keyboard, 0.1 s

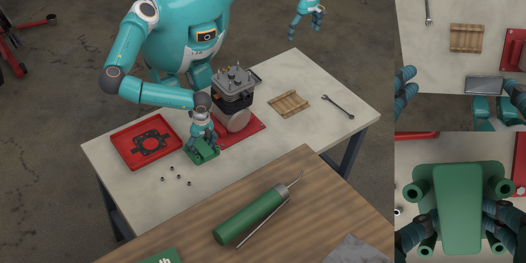R 10 1298 1068, 1 100 -1, 84 -1 54, 43, tips 0 -30 145, 12 30 146, -12 30 146. L 390 1024 1401, 0 100 -1, -84 0 -55, 103, tips 0 61 145, 12 -60 147, -12 -59 147. Base. Camera 1374, 0 75 66, 100 1 0

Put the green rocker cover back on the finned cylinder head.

R> r28 x15
